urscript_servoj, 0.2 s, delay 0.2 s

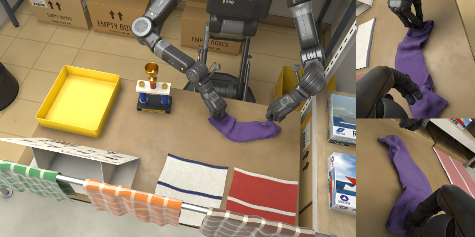R joints 66 34 -81 94 60 -42 11, 516 -33 22, 8 10 -99, 62 77 12, 0, tips 14 42 125, 23 49 125, 7 51 126, -10 41 57, -21 40 52. L joints 50 23 -21 82 56 -103 -45, 527 210 87, -7 20 -98, -32 92 21, 32, tips 15 -23 124, 23 -70 126, 6 -70 125, -10 -41 66, -21 -39 60. Torso joints 295. Base. Camera 1293 -112 1173, -53 -7 -84, -14 99 1
servoj([1.1511, 0.5973, -1.4063, 1.6429, 1.0536, -0.7365, 0.1962]) # right
rq_move(255) # right
set_thumb([0.014, 0.042, 0.125]) # right
set_index([0.023, 0.049, 0.125]) # right
set_middle([0.007, 0.051, 0.126]) # right
set_ring([-0.010, 0.041, 0.057]) # right
set_little([-0.021, 0.040, 0.052]) # right
servoj([0.8709, 0.4044, -0.3694, 1.4275, 0.9810, -1.8018, -0.7870]) # left
rq_move(171) # left
set_thumb([0.015, -0.023, 0.124]) # left
set_index([0.023, -0.070, 0.126]) # left
set_middle([0.006, -0.070, 0.125]) # left
set_ring([-0.010, -0.041, 0.066]) # left
set_little([-0.021, -0.039, 0.060]) # left
set_torso([0.295])
set_base([0.000, 0.000, 0.0000])

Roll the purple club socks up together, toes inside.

servoj([1.2044, 0.6195, -1.4279, 1.6852, 1.1101, -0.8879, 0.2018]) # right
set_thumb([0.019, 0.077, 0.107]) # right
set_index([0.019, 0.034, 0.118]) # right
set_middle([0.004, 0.033, 0.116]) # right
set_ring([-0.011, 0.043, 0.056]) # right
set_little([-0.021, 0.041, 0.051]) # right
servoj([0.8700, 0.4050, -0.3689, 1.4308, 0.9814, -1.8027, -0.7854]) # left
set_ring([-0.010, -0.041, 0.065]) # left
set_base([0.000, 0.000, 0.0001])
